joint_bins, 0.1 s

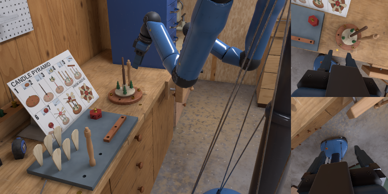R joints -6 1 113 0 -114 6, 426 -177 131, 0 0 -100, 0 -100 0, 94. L joints -23 18 107 -17 -110 42, 545 84 227, 31 16 -94, 45 -90 0, 45. Torso joints 836. Base. Camera -293 913 692, 60 -63 -48, -73 -68 -3

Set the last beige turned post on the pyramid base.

128 128 128 128 128 128 255 135 119 141 129 126 122 121 128 128 128 128
